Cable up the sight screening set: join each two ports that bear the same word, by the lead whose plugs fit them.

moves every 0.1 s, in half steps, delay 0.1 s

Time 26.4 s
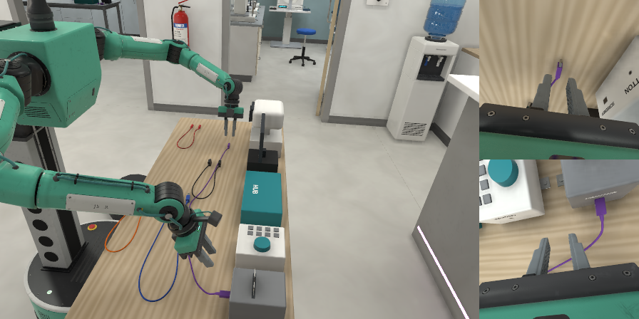C531 R486665408543590513492518402029e373591382 L493674590496594466600500490023e423599664

R464488633526498500500
R463488632527498497500
R462486632527500497500e503506503
R462486632528500499500e508502503
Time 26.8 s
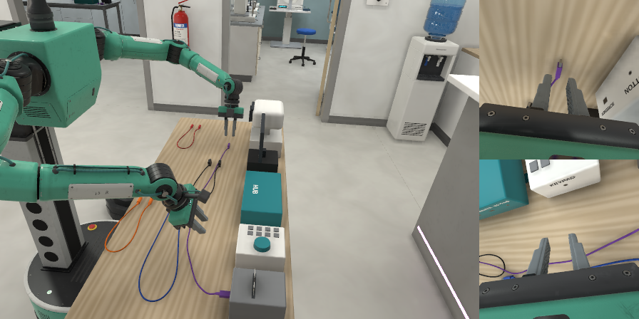C531 R478662436544585529493536407029e371592381 L493674590496594466600500490023e423599664

R464486633526498500500
R462486634526498500500
R463486630525500498500
R463486630527500497500
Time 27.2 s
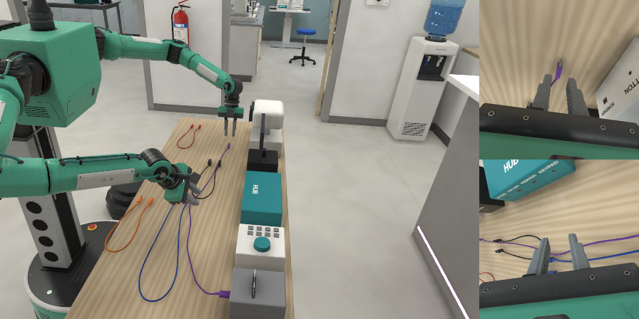C531 R470660464544578545493553415029e374595383 L493674590496594466600500490023e423599664

R465484629527500497500e531524517
R463486625525498498500e537524521
R465486611522498499500e536530523
R474488590519500498500
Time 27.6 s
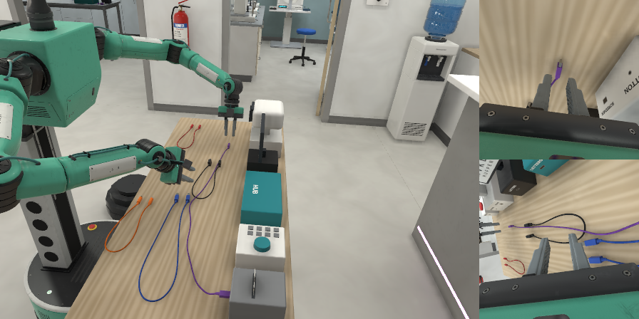C531 R463657490545568558494567426029e381600387 L493674590496594466600500490023e423599664

R484492553513500499500
hold
hold
hold
